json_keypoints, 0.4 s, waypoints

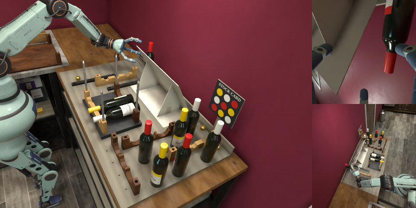R 716 12 209, 73 -68 -12, 65 62 45, 120, tips 0 -68 147, 59 34 147, -59 34 146. Base. Camera 112 -1079 868, 45 61 -65, 85 -51 11
{"arm": {"points": [628.4, 93.2, 223.8, 670.3, -30.9, 177.7, 761.0, 55.2, 240.3], "thumb": [0.0, -68.1, 146.9], "index": [58.7, 33.9, 146.7], "middle": [-58.9, 33.9, 146.4]}, "base": [0.0, 0.0, 0.000]}

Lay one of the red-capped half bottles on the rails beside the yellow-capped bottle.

{"arm": {"points": [640.1, 135.3, 143.7, 704.1, 14.0, 121.3, 777.8, 132.9, 125.5], "thumb": [0.0, -68.5, 147.1], "index": [58.6, 33.8, 146.8], "middle": [-59.5, 34.5, 147.1]}}
